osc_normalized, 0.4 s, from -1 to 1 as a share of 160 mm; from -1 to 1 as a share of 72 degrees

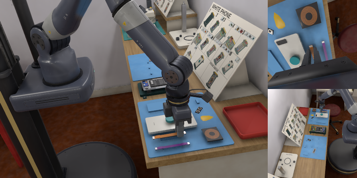R 459 -318 30, 1 0 -100, 1 -100 0, 11. Base. Camera 316 -914 593, 2 85 -53, 99 -10 -12

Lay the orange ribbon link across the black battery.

[0.020, 0.244, 0.211, 0.000, 0.000, 0.000, 0.84, 0.000, 0.000, 0.000]
